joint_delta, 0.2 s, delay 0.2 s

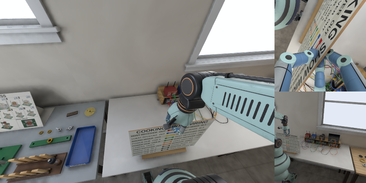R joints -1 -26 137 0 62 0, 218 5 307, 1 1 -100, 100 2 1, 0, tips 0 -12 146, 5 2 147, -5 2 147. Torso joints 291. Base. Head -8 45. Camera 52 199 725, 70 -10 -71, -14 -99 0

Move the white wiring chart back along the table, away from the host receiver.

R500504508500488501523t500519489i472485477m528485477 B500500500 E500500
